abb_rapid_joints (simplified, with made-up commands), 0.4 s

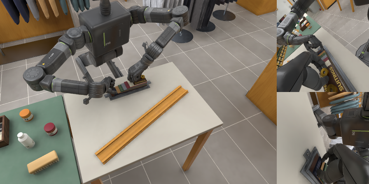R joints 88 66 -84 110 135 -81 -139, 367 -186 33, 16 60 -78, -96 26 0, 11, tips 14 28 124, 15 66 125, 6 43 73, -9 41 65, -21 39 58. L joints 116 21 -105 100 129 -50 -45, 407 -54 71, 0 1 -100, 33 94 0, 17, tips 16 -32 124, 24 -64 125, 6 -62 124, -10 -40 61, -21 -40 55. Torso joints 175. Base. Camera 1026 -526 872, -50 40 -76, 63 78 0
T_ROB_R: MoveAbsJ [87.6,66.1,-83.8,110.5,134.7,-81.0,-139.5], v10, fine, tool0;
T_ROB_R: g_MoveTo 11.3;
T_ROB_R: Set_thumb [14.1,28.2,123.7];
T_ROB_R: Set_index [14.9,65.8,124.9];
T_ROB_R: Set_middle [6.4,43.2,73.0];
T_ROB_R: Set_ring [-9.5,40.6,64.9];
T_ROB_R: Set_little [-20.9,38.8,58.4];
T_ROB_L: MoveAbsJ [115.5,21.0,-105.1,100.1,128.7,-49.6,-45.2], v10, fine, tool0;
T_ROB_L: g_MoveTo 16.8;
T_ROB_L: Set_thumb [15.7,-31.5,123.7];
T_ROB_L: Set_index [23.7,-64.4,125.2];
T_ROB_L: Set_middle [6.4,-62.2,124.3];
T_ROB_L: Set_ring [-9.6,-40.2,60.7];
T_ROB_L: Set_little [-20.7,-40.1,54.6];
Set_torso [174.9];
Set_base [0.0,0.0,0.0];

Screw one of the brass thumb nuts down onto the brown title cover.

T_ROB_R: MoveAbsJ [87.3,65.9,-84.1,110.6,134.0,-80.6,-139.4], v10, fine, tool0;
T_ROB_R: g_MoveTo 12.6;
T_ROB_R: Set_thumb [15.3,27.8,124.5];
T_ROB_R: Set_index [15.3,66.6,125.3];
T_ROB_R: Set_middle [6.3,43.4,72.6];
T_ROB_R: Set_ring [-9.5,40.7,65.0];
T_ROB_R: Set_little [-20.6,38.7,58.3];
T_ROB_L: MoveAbsJ [107.1,7.5,-96.2,77.9,135.1,-86.8,-91.3], v300, fine, tool0;
T_ROB_L: g_MoveTo 2.0;
T_ROB_L: Set_thumb [17.9,-58.5,112.9];
T_ROB_L: Set_index [21.8,-48.6,120.1];
T_ROB_L: Set_middle [5.9,-50.7,119.5];
T_ROB_L: Set_ring [-9.6,-41.1,56.7];
T_ROB_L: Set_little [-21.1,-41.2,52.0];
Set_base [-0.1,0.1,0.0];
